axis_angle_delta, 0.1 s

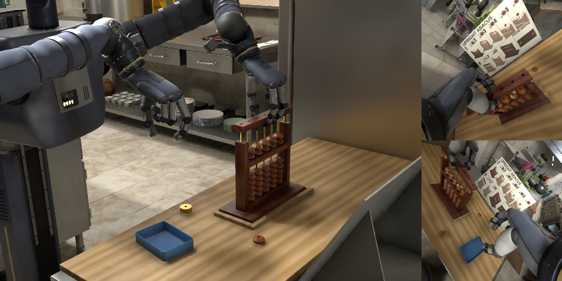R 448 -99 257, 0 0 -100, 98 21 0, 40, tips 15 19 124, 23 74 125, 6 74 125, -10 41 66, -21 39 60. L 573 131 239, 0 0 -100, -98 22 0, 23, tips 15 -27 124, 24 -65 125, 7 -65 125, -10 -40 60, -21 -40 54. Base. Camera 1025 -986 614, -44 83 -34, 89 46 -3

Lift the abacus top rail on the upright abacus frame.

right position: 0.0 0.0 0.0; thumb: 0.0 0.0 0.0; middle: 0.0 0.1 0.0; ring: 0.0 0.0 -0.1; little: 0.0 0.0 0.0
left position: 0.0 0.0 1.4; gripper: 0.9; thumb: 0.2 -1.5 -0.4; index: -0.1 0.8 -0.2; middle: 0.0 0.7 -0.3; ring: 0.0 -0.1 -0.2; little: 0.0 -0.1 -0.2
base: 0.0 0.0 0.0
